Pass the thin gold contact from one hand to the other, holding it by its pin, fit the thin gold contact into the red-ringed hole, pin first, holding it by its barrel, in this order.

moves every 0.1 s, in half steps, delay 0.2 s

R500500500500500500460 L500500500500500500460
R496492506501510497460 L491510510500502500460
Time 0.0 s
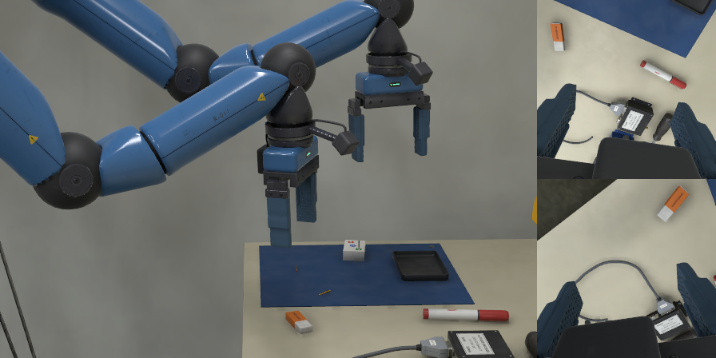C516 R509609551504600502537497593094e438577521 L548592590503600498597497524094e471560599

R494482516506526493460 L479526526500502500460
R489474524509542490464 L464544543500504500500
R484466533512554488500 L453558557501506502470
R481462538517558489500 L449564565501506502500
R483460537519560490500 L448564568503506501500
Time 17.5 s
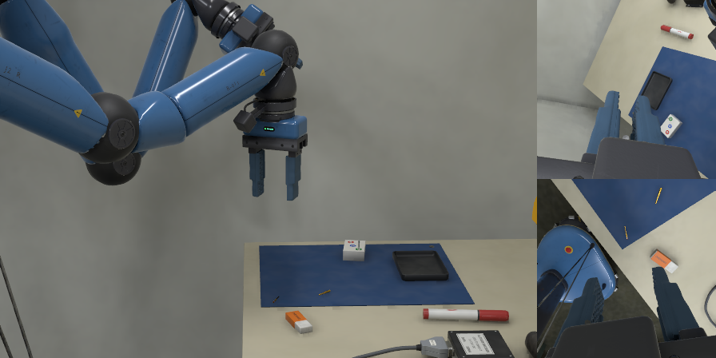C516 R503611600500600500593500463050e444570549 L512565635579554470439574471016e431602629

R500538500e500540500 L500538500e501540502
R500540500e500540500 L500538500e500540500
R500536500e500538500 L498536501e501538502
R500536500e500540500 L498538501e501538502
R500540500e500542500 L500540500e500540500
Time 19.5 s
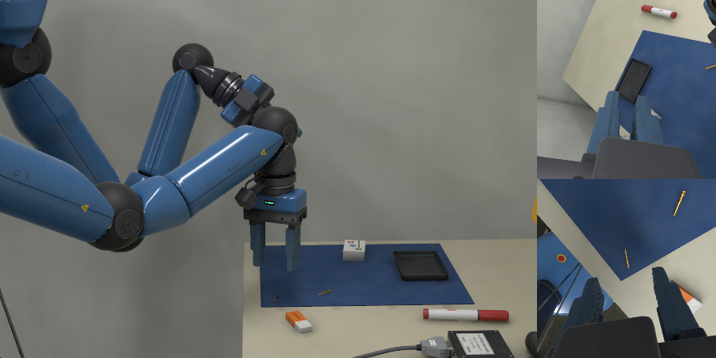C516 R503642600500600500593500463050e444602549 L512596635579554470439574471016e433634630

R507550517
R503546512
R501532506
R501516502
hold
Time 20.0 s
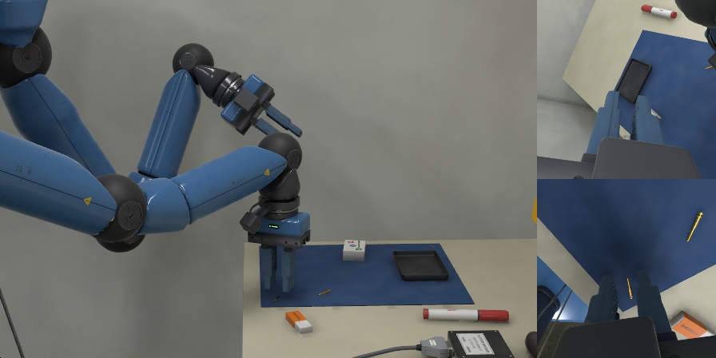C516 R504654604500600499593500463022e445600551 L512596636579554470439574471016e433634630

hold
hold
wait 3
R500504500500500500492
R500510500
R500510500
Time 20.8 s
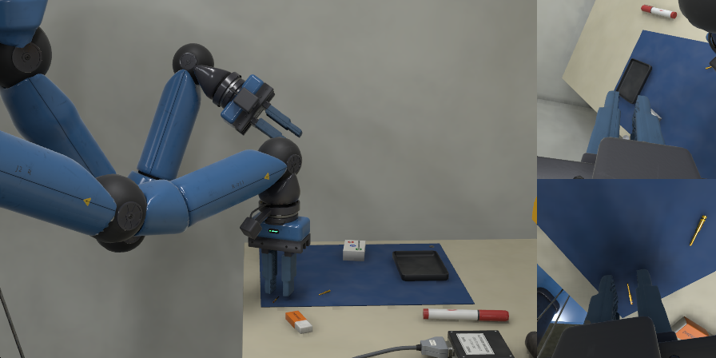C516 R504655604500600500593500463022e445600551 L512596635579554470439574471016e433634630

R500508500
hold
hold
hold
hold
R500502500500500500493
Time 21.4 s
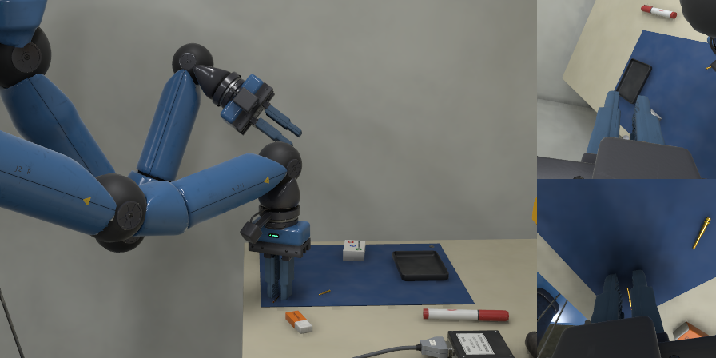C516 R504657604500600500593500463014e445599551 L512596635579554470439574471016e433634630

hold
hold
hold
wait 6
R499502498500500500495
hold
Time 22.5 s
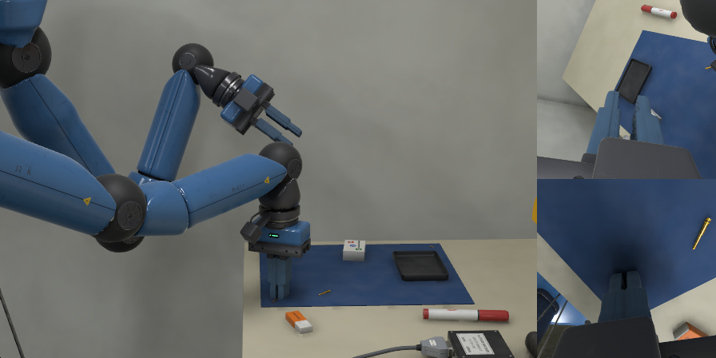C516 R504657604500600500593500463004e445600551 L512596635579554470439574471016e433634630

hold
hold
hold
R500502500
hold
hold
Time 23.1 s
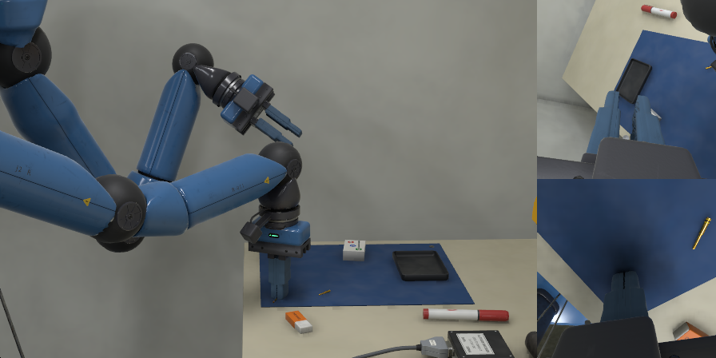C516 R504657604500600500593500463000e445600551 L512596635579554470439574471016e433634630

R504474498503506503500
R508448499509514505500
R515434500515526509500
R520436500519536514500 L499498498502502499500
R522438501522540517500 L501502487509508496500
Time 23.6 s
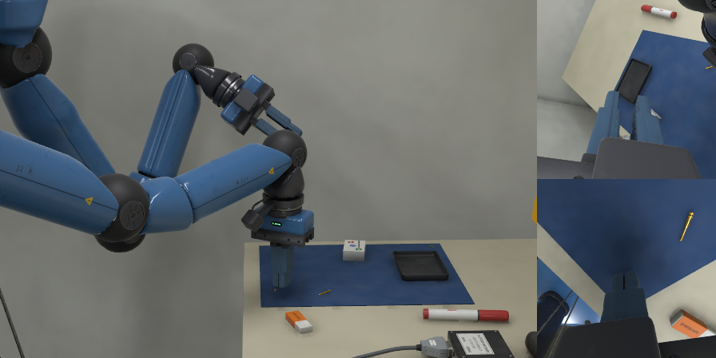C516 R506650604497600505590504456000e446599550 L512596636579554470439574471016e433634630

R524444501522540517500 L500506474517514495500
R528444499523540518500 L499508461525520494500
R529444501522540521500 L499508452531526491500
R529442501522538521500 L499508446532528489500
R530442500522538521500 L496508445532528489500
